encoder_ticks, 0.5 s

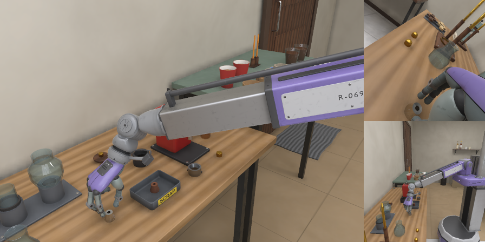R joints -16 73 234 36 -55 -70, 734 296 40, 0 0 -100, 35 94 0, 30, tips 15 25 122, 24 69 123, 7 70 123, -8 31 78, -18 32 70. Torso joints 705. Base. Camera 241 734 620, 45 -77 -46, -87 -49 -3
1869,2883,234,2463,1417,1247,30,15,25,122,24,69,123,7,70,123,-8,31,78,-18,32,70,705,0,0,2048

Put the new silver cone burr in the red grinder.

1867,2873,235,2466,1427,1242,29,15,25,122,24,69,123,7,69,123,-8,31,78,-18,33,71,705,0,0,2048
